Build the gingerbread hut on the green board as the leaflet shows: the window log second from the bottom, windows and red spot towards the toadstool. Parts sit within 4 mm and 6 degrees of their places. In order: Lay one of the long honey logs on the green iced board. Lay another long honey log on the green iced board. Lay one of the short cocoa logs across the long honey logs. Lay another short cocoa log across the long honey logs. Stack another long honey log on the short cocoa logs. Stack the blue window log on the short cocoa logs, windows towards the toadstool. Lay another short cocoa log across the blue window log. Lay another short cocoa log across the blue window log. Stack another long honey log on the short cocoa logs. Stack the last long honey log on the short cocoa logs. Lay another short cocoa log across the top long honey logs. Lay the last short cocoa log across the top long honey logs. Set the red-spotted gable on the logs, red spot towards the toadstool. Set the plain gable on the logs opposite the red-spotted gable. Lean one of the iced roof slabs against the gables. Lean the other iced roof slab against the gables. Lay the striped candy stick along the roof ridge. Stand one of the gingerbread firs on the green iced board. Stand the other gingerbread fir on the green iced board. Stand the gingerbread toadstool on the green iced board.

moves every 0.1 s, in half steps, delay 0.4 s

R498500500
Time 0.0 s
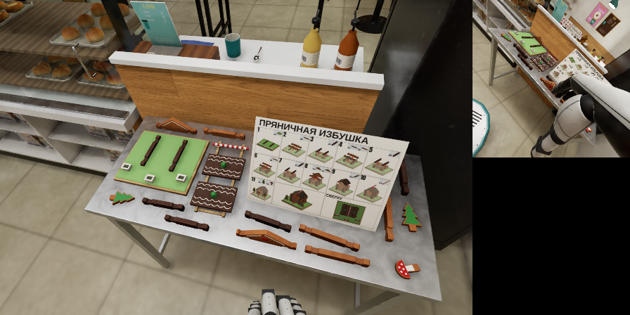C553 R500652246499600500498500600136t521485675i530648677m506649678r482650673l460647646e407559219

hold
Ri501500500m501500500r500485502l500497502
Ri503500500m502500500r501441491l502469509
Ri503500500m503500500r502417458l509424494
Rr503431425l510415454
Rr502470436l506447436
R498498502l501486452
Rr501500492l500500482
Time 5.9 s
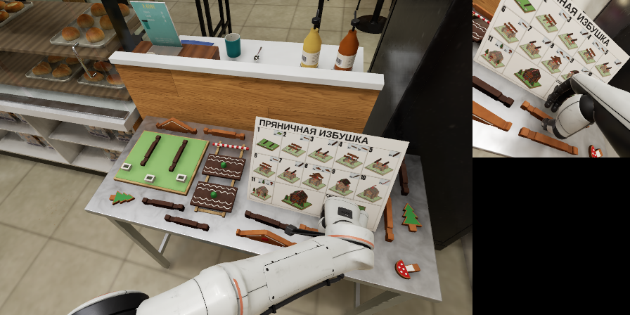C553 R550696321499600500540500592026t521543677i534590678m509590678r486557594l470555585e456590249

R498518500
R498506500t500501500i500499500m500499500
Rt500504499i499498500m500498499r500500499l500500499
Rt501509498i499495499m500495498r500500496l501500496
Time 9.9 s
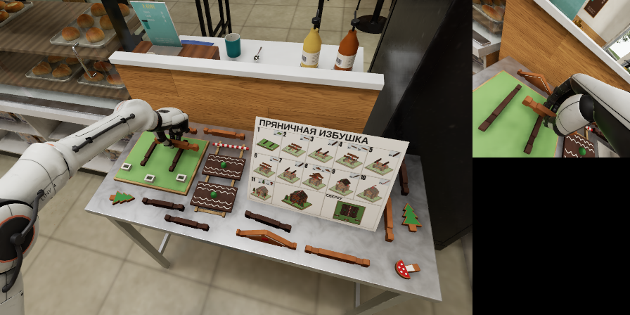C553 R423685411499600499529502596012t521550676i533584678m509583678r485561580l469559573e404583281

R490524512t501508498i500496499m500495498
R498520502t501507498m500496498
R502512498i499497499
Rt500506498m500497498
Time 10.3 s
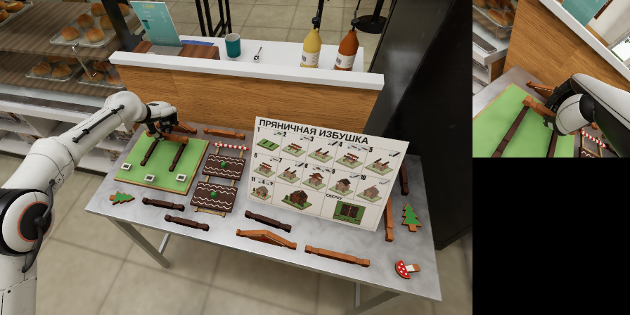C553 R412689423499600499527502596011t521551676i533583678m509583678r485561580l469559573e400593291

Rt500505499m500497499
hold
Rt500509498i500496499m500496499
Rm500496498
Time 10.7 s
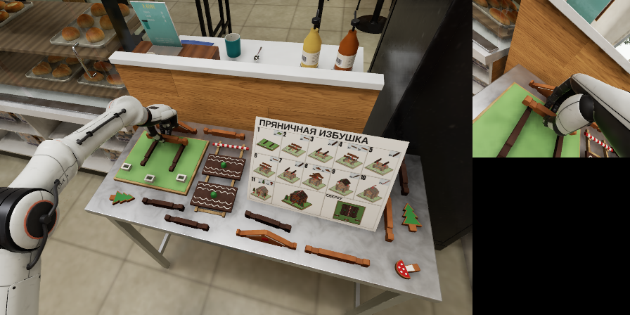C553 R411693424499600500527500596012t522550676i534584678m509583678r485561580l469559573e399596293

Rt500507498
R502498498t500505498i499497499
Rt500504499i499498500m499497499r500499501l501500501
Rt500503499r500499503l501499503
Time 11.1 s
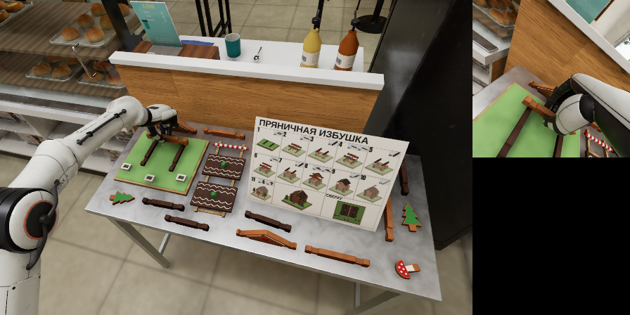C553 R411693424499600500527500596012t521550677i534584678m509584678r485561580l469559573e399595292

Rt501506498i500497499
Rt501505499m500497499
R500500498t500504499i500499499m500498499r500500501
R502508496504500498500t500506499i499498500m500497499
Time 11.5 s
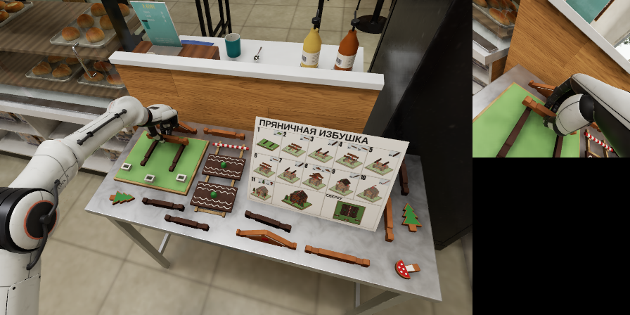C553 R411693424499600500527500596012t521550676i534584678m509583678r485560580l469559573e399595292

R502516496
R500518498t501507498i499497499r500500499l501500499
R500518498t500505499i500497499
R500512498t500504499i500498499l501500500
